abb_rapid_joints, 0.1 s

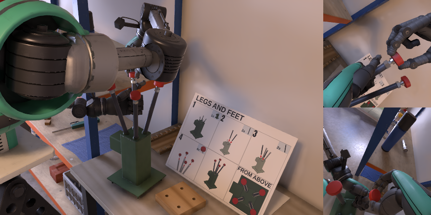R joints 77 7 -77 59 87 -70 -22, 516 81 395, -15 -15 -98, 29 94 -19, 23, tips 14 27 124, 24 65 125, 6 65 124, -10 40 64, -21 39 57. L joints 27 36 -66 81 51 25 96, 508 16 317, 22 -96 16, -96 -19 18, 0, tips 65 -97 78, 23 -44 57, 5 -45 54, -12 -44 55, -28 -43 64. Torso joints 438. Base. Camera -283 -741 897, 66 58 -48, 66 -75 1
T_ROB_R: MoveAbsJ [76.6,6.7,-77.3,59.1,87.5,-70.1,-22.3], vmax, fine, tool0;
T_ROB_R: g_MoveTo 23.3;
T_ROB_R: Set_thumb [14.4,26.9,123.8];
T_ROB_R: Set_index [24.1,65.5,125.1];
T_ROB_R: Set_middle [5.6,64.8,124.1];
T_ROB_R: Set_ring [-9.5,39.9,63.5];
T_ROB_R: Set_little [-20.9,39.0,56.9];
T_ROB_L: MoveAbsJ [27.1,35.6,-65.7,80.7,51.4,24.6,96.4], vmax, fine, tool0;
T_ROB_L: g_MoveTo 0.0;
T_ROB_L: Set_thumb [64.7,-97.2,77.9];
T_ROB_L: Set_index [23.1,-43.8,57.3];
T_ROB_L: Set_middle [5.1,-45.0,54.2];
T_ROB_L: Set_ring [-12.3,-44.5,54.8];
T_ROB_L: Set_little [-28.5,-42.8,63.7];
Set_torso [437.6];
Set_base [0.0,0.0,0.0];

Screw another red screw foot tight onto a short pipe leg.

T_ROB_R: MoveAbsJ [80.7,10.5,-85.7,72.4,72.8,-65.8,18.1], vmax, fine, tool0;
T_ROB_R: g_MoveTo 8.3;
T_ROB_R: Set_thumb [17.4,49.9,116.8];
T_ROB_R: Set_index [22.1,53.5,122.1];
T_ROB_R: Set_middle [5.6,55.8,121.1];
T_ROB_R: Set_ring [-9.5,39.9,60.5];
T_ROB_R: Set_little [-20.0,39.0,55.1];
T_ROB_L: MoveAbsJ [25.9,36.2,-64.2,82.2,52.2,22.6,94.1], vmax, fine, tool0;
T_ROB_L: Set_thumb [64.8,-95.1,79.9];
T_ROB_L: Set_index [23.3,-45.1,56.1];
T_ROB_L: Set_middle [5.1,-46.6,53.2];
T_ROB_L: Set_ring [-12.4,-45.9,52.7];
T_ROB_L: Set_little [-28.5,-43.1,62.7];
